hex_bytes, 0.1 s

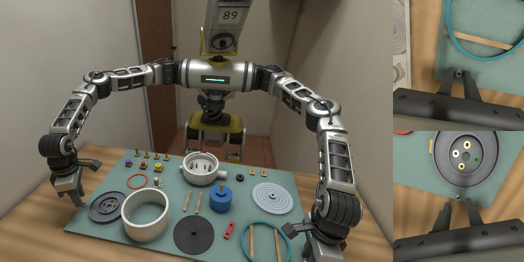R -371 531 435, 0 100 0, 32 0 -95, 31. L 293 557 265, 0 100 0, 20 0 98, 22. Base. Camera 583, 0 53 85, 100 -1 0

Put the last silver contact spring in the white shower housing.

800800800800800800B7E800800800800800800D46800800800
